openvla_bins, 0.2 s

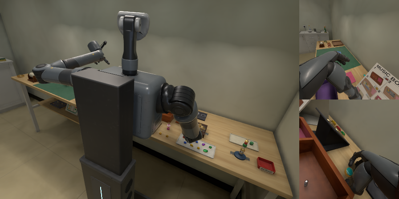R 219 114 1291, -12 87 48, 8 -47 88, 26, tips 17 17 107, 27 75 109, 6 44 75, -13 40 67. L -377 -310 1234, 35 46 82, 79 33 -52, 96, tips 17 13 122, 29 -106 123, 6 -107 125, -18 -107 121. Base. Camera 670, 7 -89 -45

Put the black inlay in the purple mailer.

128 127 127 128 128 128 66 128 129 128 128 126 128 128 128 128 128 128 128 128 128 128 128 128 128 255 128 128 128 128 128 128 128 128 128 128 128 128 128 128 128
